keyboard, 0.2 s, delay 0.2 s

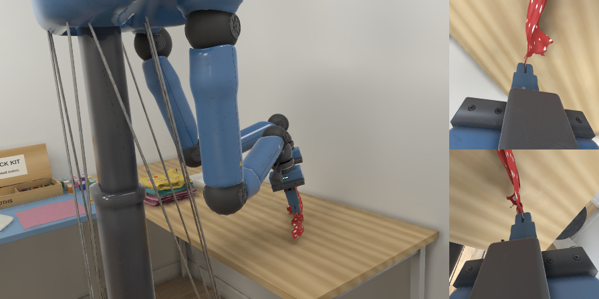R 182 440 1186, 24 97 0, 96 -23 -16, 2. L 224 440 1448, 24 97 0, -96 23 16, 2. Base. Camera 1368, -1 20 98, 100 7 0

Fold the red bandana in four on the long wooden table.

R> a11 f12 w3 x1 L> a10 f12 w1 k1 j1 x2
